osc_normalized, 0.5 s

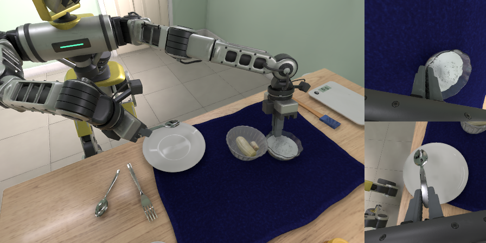R 492 160 126, -24 50 -83, 89 45 2, 11. L 566 561 43, 33 2 -94, 92 -24 32, 3. Camera 862 145 525, -66 22 -72, 33 94 -2

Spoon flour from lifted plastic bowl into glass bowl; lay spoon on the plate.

[0.000, 0.000, 0.000, 0.000, 0.000, 0.000, 1.00, -0.010, 0.044, 0.183, 0.000, 0.000, 0.000, 0.91]
